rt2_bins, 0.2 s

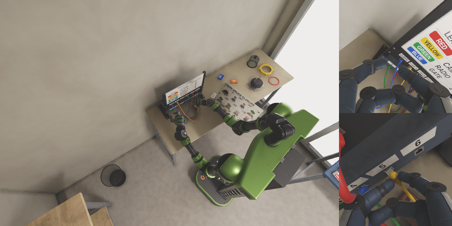R 725 -237 921, 64 -15 -75, -54 -79 -30, 0, tips 0 -10 145, 12 12 148, -12 -22 98. L 660 94 1152, 81 -21 -55, 14 -83 53, 0, tips 0 13 146, 12 -21 146, -12 22 97. Base. Camera 146 537 2552, 35 -27 -89, -68 -73 -5

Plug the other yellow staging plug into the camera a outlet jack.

0 130 129 128 128 128 122 255 128 128 128 128 128 128 128 128 128 128 128 128 128 128 128 255 128 128 128 128 128 128 128 128 128 128 128 128
